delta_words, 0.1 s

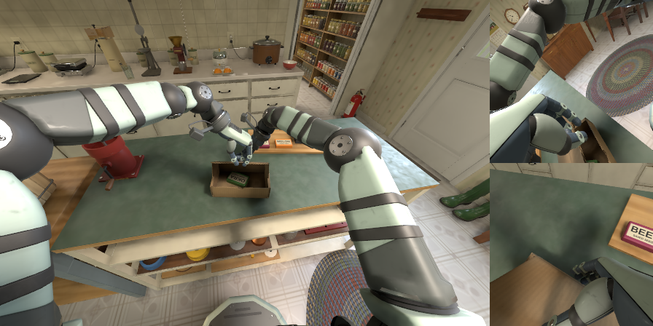R -15 446 467, -53 60 -60, -6 67 74, 81, tips 12 -8 104, 18 87 105, 3 87 105, -10 87 102. L -13 334 338, -1 98 -17, -100 -2 -6, 0, tips 14 -29 104, 18 -50 105, 4 -31 88, -8 -32 89. Base. Camera 545, 0 71 71, 100 0 0

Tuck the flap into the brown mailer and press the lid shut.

R down 1 tipnear 1t499500500i500500500m500500500r500501500 L down 19 near 1 cw 1i500500500m500499500r500500500 B500500500
